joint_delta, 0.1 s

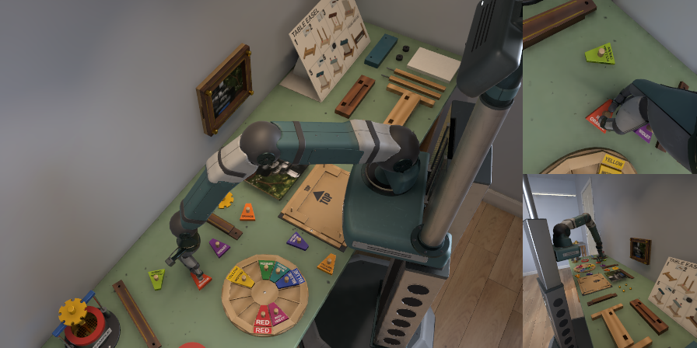R joints -26 67 81 32 55, 531 268 32, -52 30 -80, 70 -39 -60, 0, tips 19 40 123, 18 62 109, 6 44 74. Torso joints 765. Base. Camera 128 846 1424, 19 -57 -80, -96 -27 -3

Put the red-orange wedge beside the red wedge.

R495445546510530500t504505498i500498499m500500500 B500500500
